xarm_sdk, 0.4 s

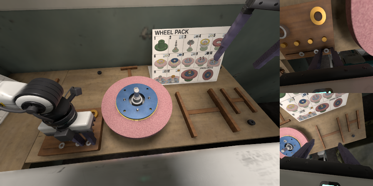R 369 -320 302, 0 0 -100, -45 -89 0, 96. L 238 190 51, -18 0 -98, 0 -100 0, 34. Base. Head -5 54. Camera 142 -7 483, 58 -6 -81, -9 -100 0
right.set_servo_cartesian([369.4, -320.1, 301.6, 180.0, -0.2, -26.5])
right.set_gripper_position(639)
left.set_servo_cartesian([237.9, 190.3, 50.6, 180.0, 10.1, -0.3])
left.set_gripper_position(228)
base.move(0.0, 0.0, 0.0)
head.move(-5.4, 54.0)

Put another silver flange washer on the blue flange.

right.set_servo_cartesian([369.7, -320.0, 301.5, 180.0, -0.1, -26.5])
left.set_servo_cartesian([237.8, 190.4, 49.6, 179.8, 10.0, -0.2])
left.set_gripper_position(3)
head.move(-5.5, 54.1)
